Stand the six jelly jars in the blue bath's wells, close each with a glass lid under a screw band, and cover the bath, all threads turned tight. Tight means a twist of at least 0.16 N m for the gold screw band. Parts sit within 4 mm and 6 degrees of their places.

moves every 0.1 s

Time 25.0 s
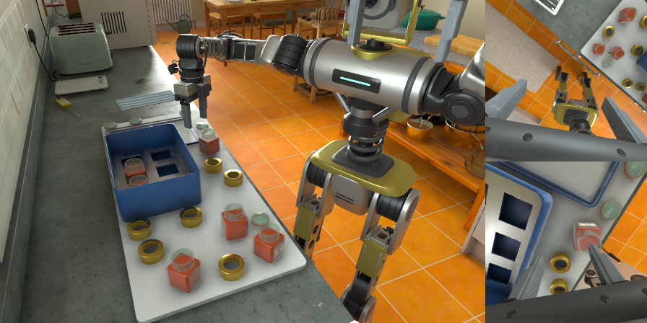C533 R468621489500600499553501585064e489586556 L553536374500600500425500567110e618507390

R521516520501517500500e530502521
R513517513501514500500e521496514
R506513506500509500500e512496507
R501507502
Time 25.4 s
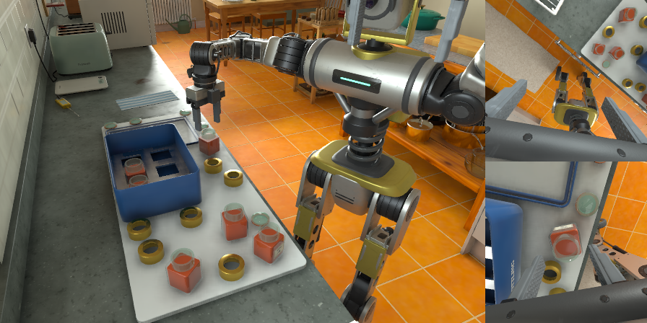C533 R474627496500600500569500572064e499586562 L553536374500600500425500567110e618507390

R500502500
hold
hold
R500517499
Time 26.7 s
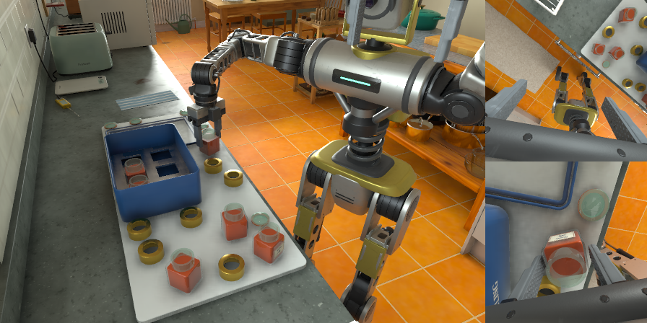C533 R474640495501600500570499572064e499584563 L553536374500600500425500567110e618507390

R500500500500500500460
R500500500500500500460
R500500500500500500490
R500494500500500500490e502506501
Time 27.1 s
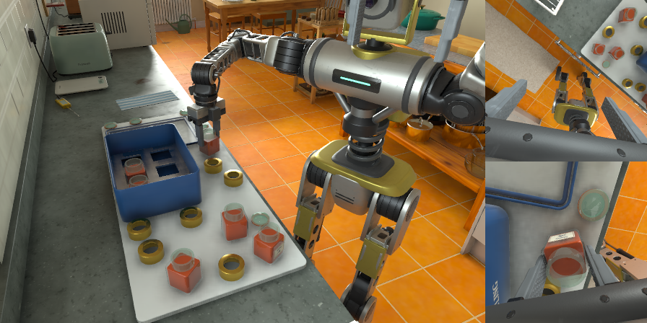C533 R474640495500600500570499572053e499584563 L553536374500600500425500567110e618507390

R500484500500500500490e501505500
R498469499500502500500e497502499
R495456497500504500500
R489449495500505500500
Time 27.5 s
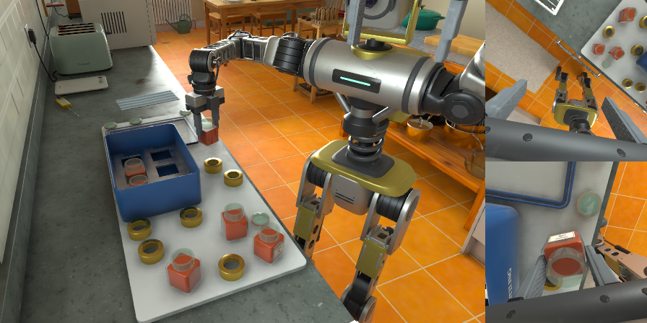C533 R473632495501600500571499570053e498585562 L553536374500600500425500567110e618507390

R483450492500507500500
R474457488500507501500
R465467483500507501500
R458480480500508500500
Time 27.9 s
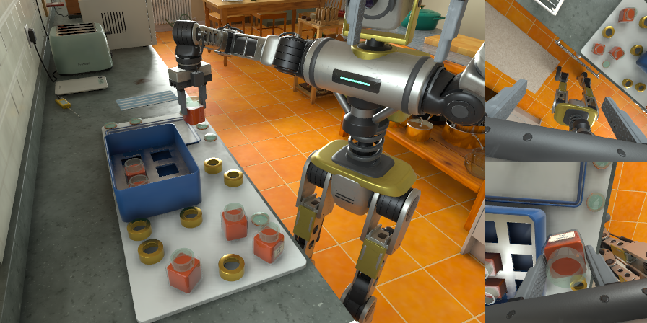C533 R462611490500600500578500562053e486579554 L553536374500600500425500567110e618507390

R455493478500508500500
R453504477500507501500
R453511478500507501500
R453516479500507501500
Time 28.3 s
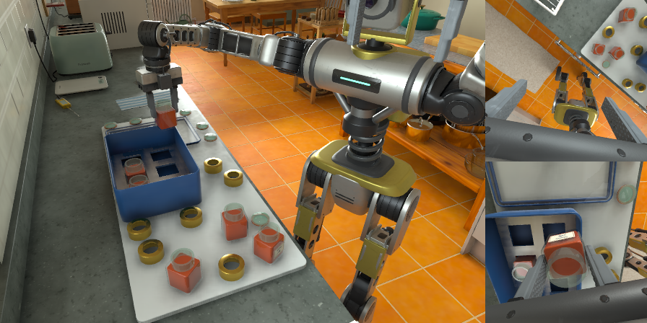C533 R443611481501600500585499553053e475573543 L553536374500600500425500567110e618507390

R454519479500507501500
R457522480500508501500
R461526482500508501500
R470527487500507501500
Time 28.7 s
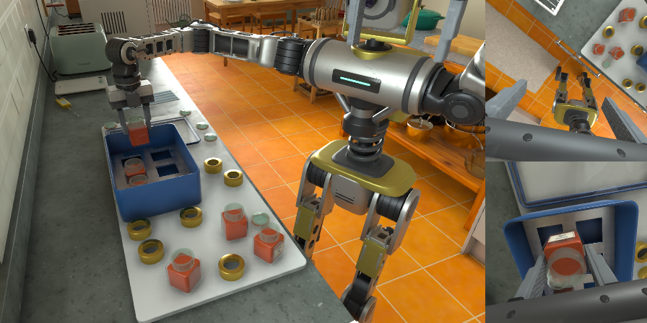C533 R427618473501600500590499544053e467570530 L553536374500600500425500567110e618507390

R481525492500505501500
R491518497500503501500
R497508500
hold
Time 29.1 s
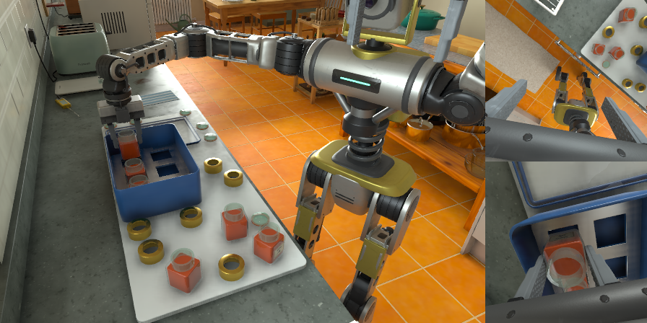C533 R420628470500600500592500538053e465571526 L553536374500600500425500567110e618507390

hold
R500504500
R500508500500501500500
R500512500
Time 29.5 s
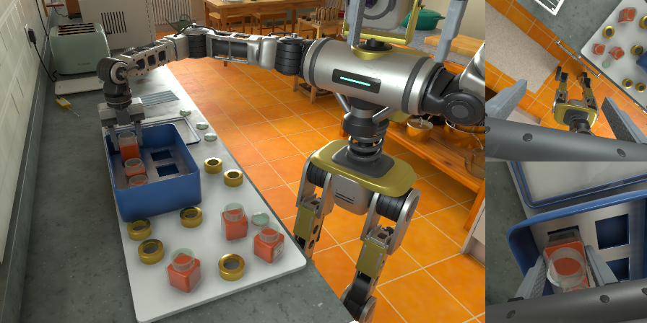C533 R420630470500600500593500538053e465572526 L553536374500600500425500567110e618507390

R500513500
R500514500
R500514500e501499499
R500513500
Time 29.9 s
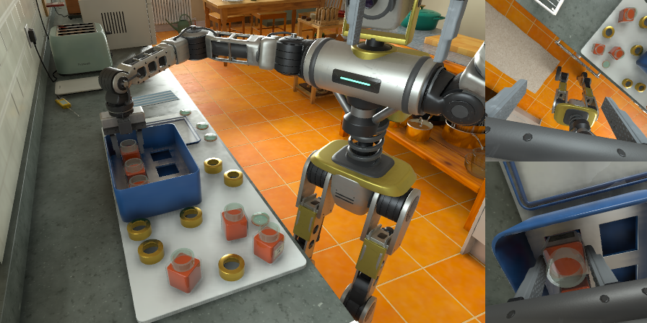C533 R420636470500600500593500538053e465573525 L553536374500600500425500567110e618507390

R500510500
R501508500
R500504500
R500501500
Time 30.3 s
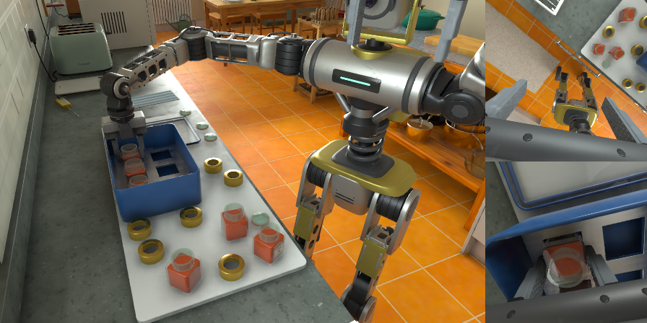C533 R420639470500600500593500538053e465573525 L553536374500600500425500567110e618507390

hold
hold
R500501501500500500510
hold
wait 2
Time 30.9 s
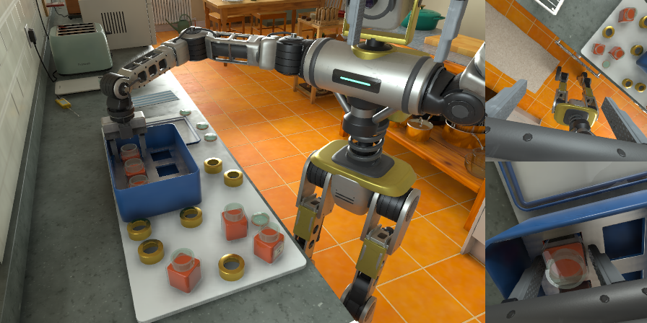C533 R420640470500600500593500538063e465573525 L553536374500600500425500567110e618507390

R501494499
R501483499
R504469496
R509456492
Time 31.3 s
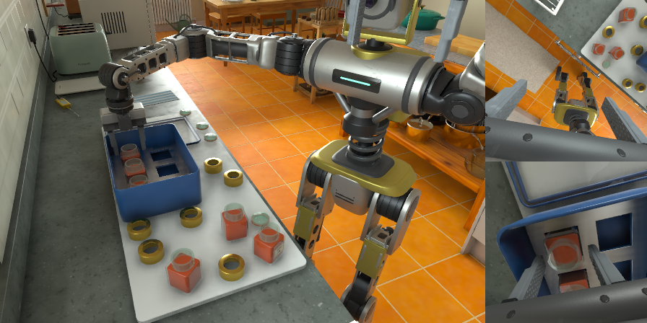C533 R421630469500600500593500538063e465572526 L553536374500600500425500567110e618507390

R517453485500501500500
R526458477
R534470470500501500500
R539482466500502500500
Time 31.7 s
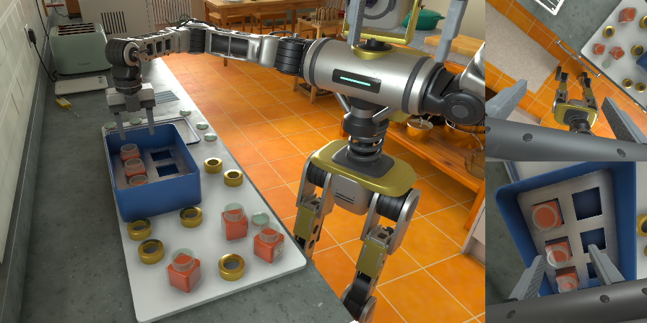C533 R433615458500600500593501536063e465568524 L553536374500600500425500567110e618507390

R541493464e495491483
R542501463500502500500
R542506463
R542510464500501499500
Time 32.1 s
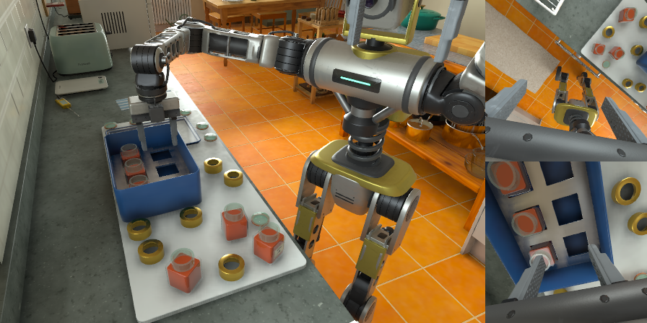C533 R449615445499600500594501534063e462565516 L553536374500600500425500567110e618507390

R541511463500501499500
R541512463500502499500
R542511463e497496464
R542511464500501500500e499495461
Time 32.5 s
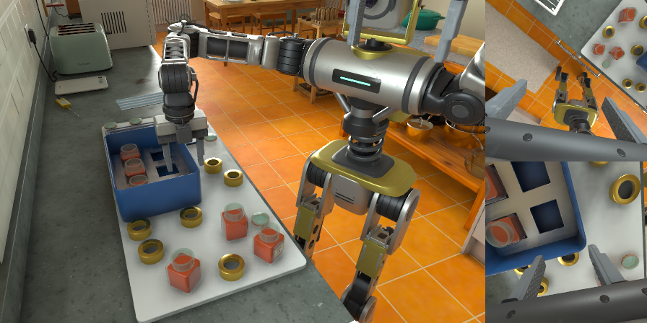C533 R469620427500600500595500532063e460565501 L553536374500600500425500567110e618507390

R541511464500501500500e501497459
R541512464499502500500
R540511465499502500500
R539511466
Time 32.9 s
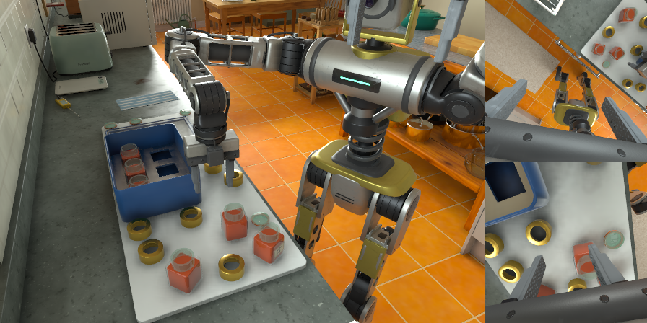C533 R484624414500600500595500530063e462564483 L553536374500600500425500567110e618507390

R534509470500501500500
R526507477
R516504486
R506502494
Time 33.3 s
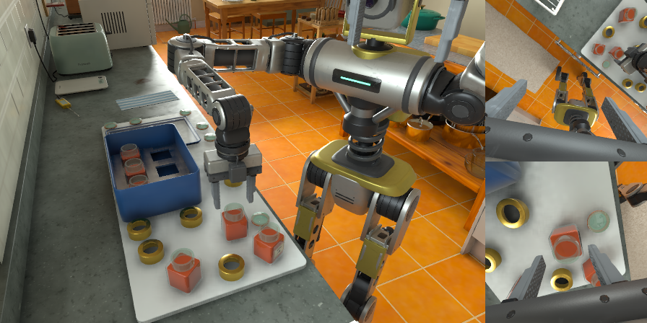C533 R495627404499600500596500529063e466565469 L553536374500600500425500567110e618507390

hold
hold
hold
R500517500
R500533501500501499500
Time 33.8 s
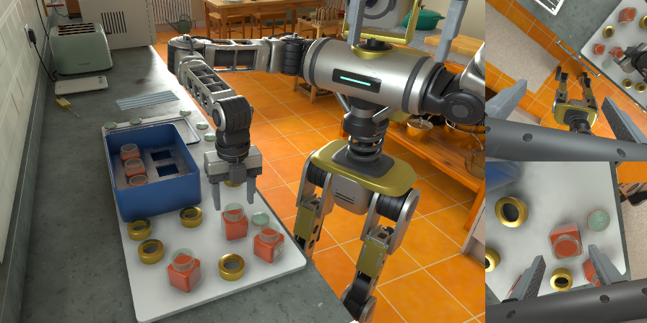C533 R496630404499600500596501529063e466567469 L553536374500600500425500567110e618507390

R500532501
R499519500e500507499
R500510500e500501500
R501506500
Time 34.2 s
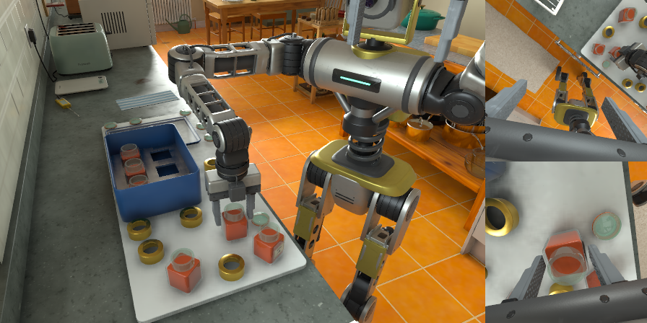C533 R495640404500600500596500528063e466571469 L553536374500600500425500567110e618507390

R500503500
R500501500
hold
hold
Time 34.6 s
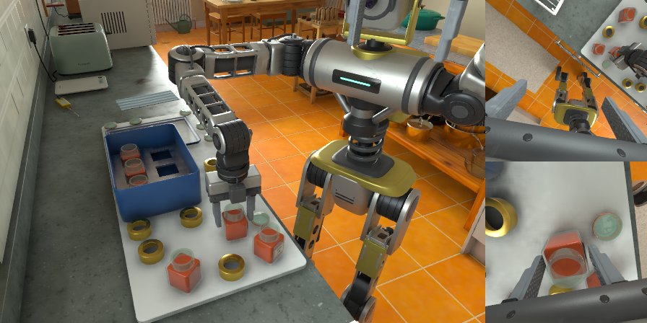C533 R496641404500600500596500528063e466571468 L553536374500600500425500567110e618508390

R500500500500500500460
R500500500500500500460
R500500500500500500460
R500500500500500500490
R499494501500500500490
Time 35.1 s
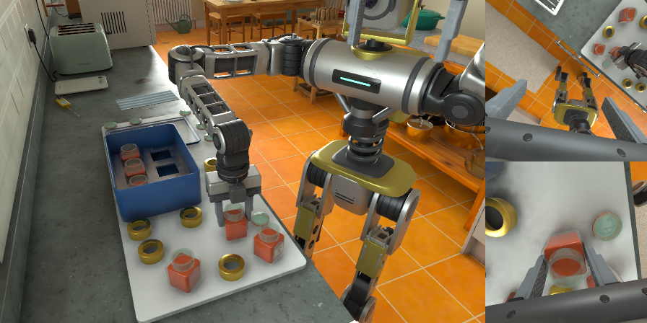C533 R496640404501600500596499528053e466571468 L553536374500600500425500567110e618508390

R498483502500500500490
R492469506
R484457514500499501500
R476454521500498500500
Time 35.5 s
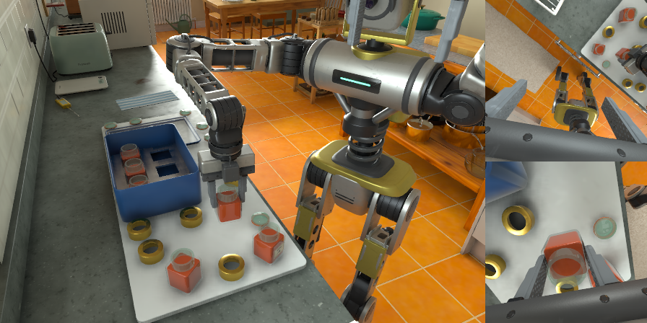C533 R491627408500600500596500529053e464566473 L553536374500600500425500567110e618508390

R470458526500497500500
R466464530
R464468532500498500500
R463473533500498500500
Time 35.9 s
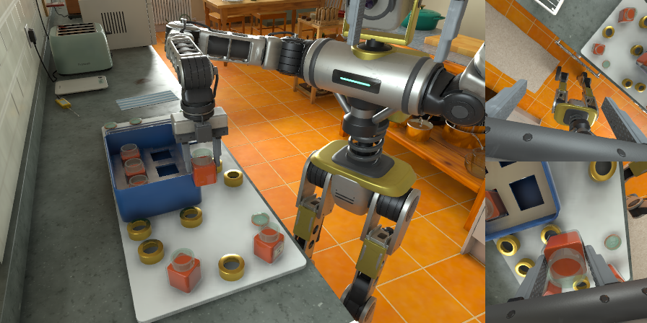C533 R476612421500600499595500532053e461561490 L553536374500600500425500567110e618508390

R461478534500498500500e499495539
R460490534500498500500
R462506533500498500500
R469525528501498500500
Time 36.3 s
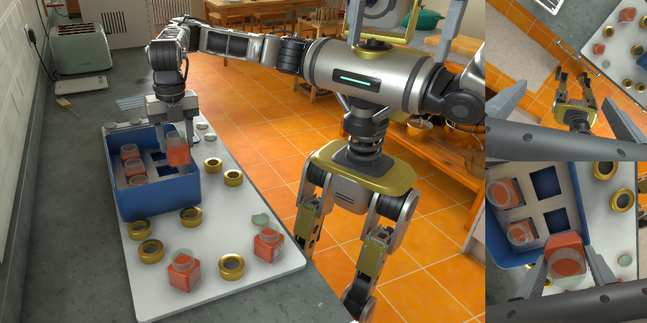C533 R460611435501600499594500535053e461562506 L553536374500600500425500567110e618507390

R479539518501498500500
R489541509500498501500
R496534504500498501500
R499521501
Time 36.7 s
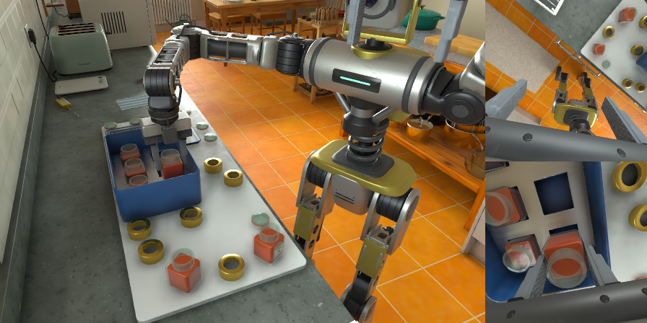C533 R456626439500600500592500538053e461568511 L553536374500600500425500567110e618507390

R500509500
hold
hold
R500502500
R500507500
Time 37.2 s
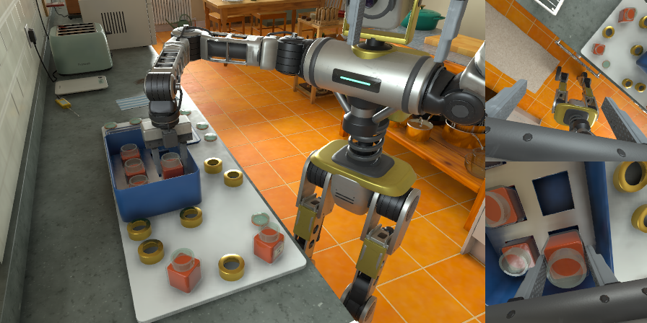C533 R456628439500600500592500538053e461569511 L553536374500600500425500567110e618507390

R500511500500499500500
R500513500
R500514500
R500514500e500501500
